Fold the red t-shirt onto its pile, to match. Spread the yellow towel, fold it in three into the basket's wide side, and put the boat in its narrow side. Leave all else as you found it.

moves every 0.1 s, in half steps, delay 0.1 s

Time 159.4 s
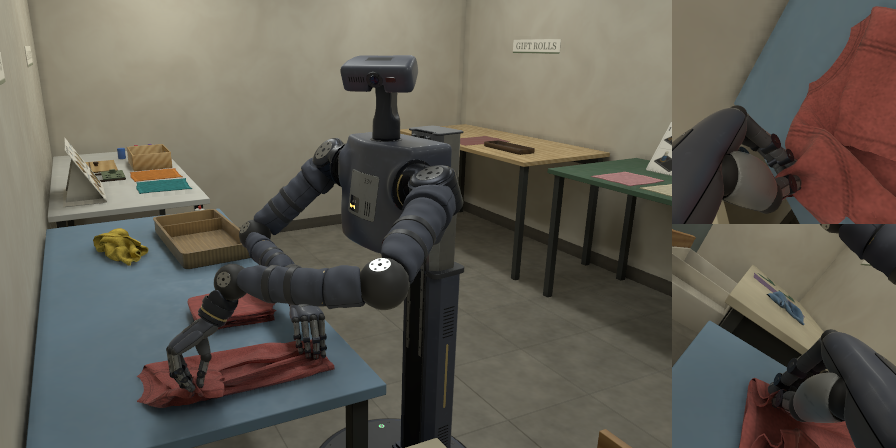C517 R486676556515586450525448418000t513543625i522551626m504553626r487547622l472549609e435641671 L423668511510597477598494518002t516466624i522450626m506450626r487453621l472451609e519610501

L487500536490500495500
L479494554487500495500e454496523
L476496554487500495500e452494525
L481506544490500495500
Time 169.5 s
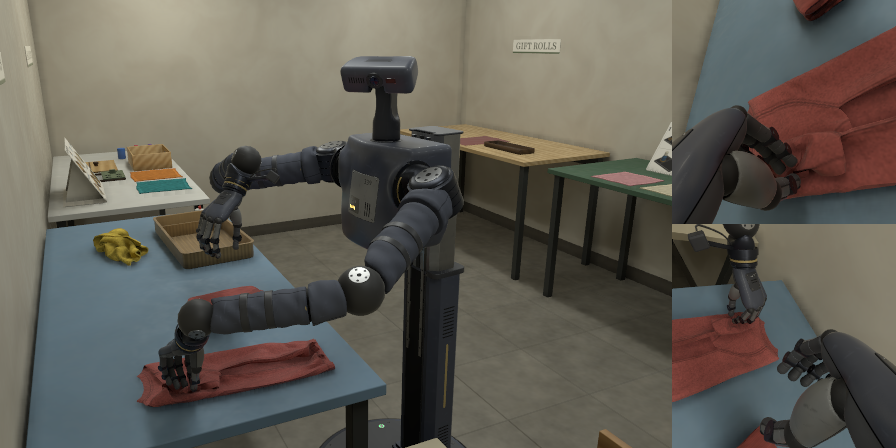C517 R430621585500600500444500417050t515515624i521579626m504579625r487580622l472582609e415599677 L418675525500600500560500420004t515464625i521445626m504445626r487445622l472442610e507617511

Lt500494500i500507499m500506500r500505500l500506500
Lt500492499m500506499r500505500
Li500504499m500504499r500504500l500505500
Lt502480492i498512495m500505497
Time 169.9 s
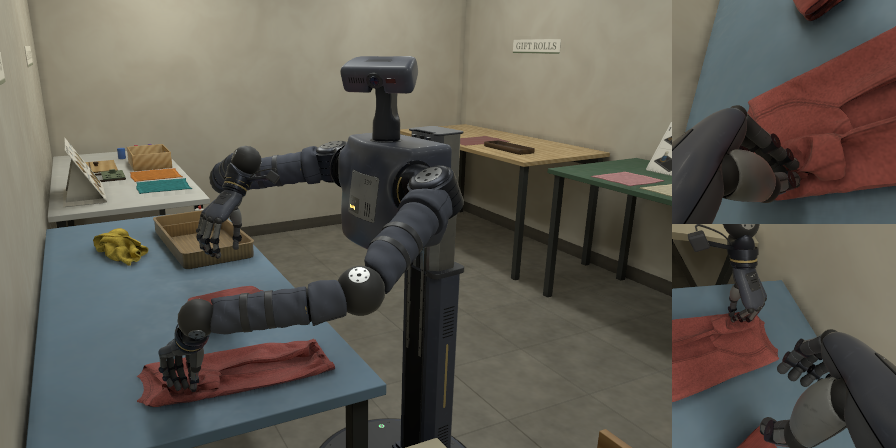C517 R430621585500600500444500417050t515515624i521579626m504579625r487580622l472582609e415599677 L418675525500600500560500420000t515462626i522448626m504450626r487451622l472448610e507617511

Lt504466484i497520491m501508495
Lt506457476i497525488m501510494
hold
Lt507461478
